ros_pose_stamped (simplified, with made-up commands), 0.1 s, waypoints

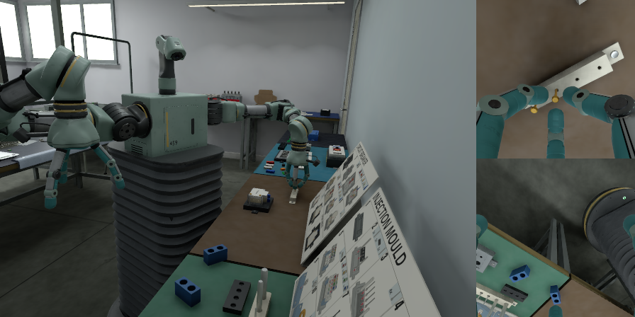R 313 -477 241, 0 0 -100, -49 87 0, 142, tips 0 -82 147, 71 41 147, -71 41 147. L 405 346 50, 0 0 -100, 37 -93 0, 19, tips 0 17 147, 15 -8 146, -15 -8 147. Base. Camera 958 -755 485, -59 76 -26, 78 62 4
right_pose: {position: {x: 0.3134, y: -0.4770, z: 0.2411}, orientation: {x: -0.252, y: 0.968, z: -0.001, w: 0.000}}
right_gripper: {position: 0.1421}
right_thumb: {thumb_x: 0.0000, thumb_y: -0.0818, thumb_z: 0.1467}
right_index: {index_x: 0.0707, index_y: 0.0408, index_z: 0.1467}
right_middle: {middle_x: -0.0707, middle_y: 0.0408, middle_z: 0.1467}
left_pose: {position: {x: 0.4047, y: 0.3461, z: 0.0505}, orientation: {x: -0.983, y: -0.186, z: -0.001, w: 0.000}}
left_gripper: {position: 0.0188}
left_thumb: {thumb_x: 0.0000, thumb_y: 0.0174, thumb_z: 0.1466}
left_index: {index_x: 0.0154, index_y: -0.0083, index_z: 0.1462}
left_middle: {middle_x: -0.0151, middle_y: -0.0085, middle_z: 0.1469}
base: {forward: 0.0000, left: 0.0000, turn_left: 0.000}

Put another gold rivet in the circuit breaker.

right_pose: {position: {x: 0.3137, y: -0.4776, z: 0.2407}, orientation: {x: -0.247, y: 0.969, z: -0.002, w: 0.001}}
left_pose: {position: {x: 0.4050, y: 0.3459, z: 0.0378}, orientation: {x: -0.983, y: -0.186, z: -0.001, w: 0.001}}
left_gripper: {position: 0.0181}
left_thumb: {thumb_x: 0.0000, thumb_y: 0.0175, thumb_z: 0.1466}
left_index: {index_x: 0.0154, index_y: -0.0083, index_z: 0.1464}
left_middle: {middle_x: -0.0152, middle_y: -0.0084, middle_z: 0.1468}
base: {forward: -0.0001, left: 0.0000, turn_left: 0.000}
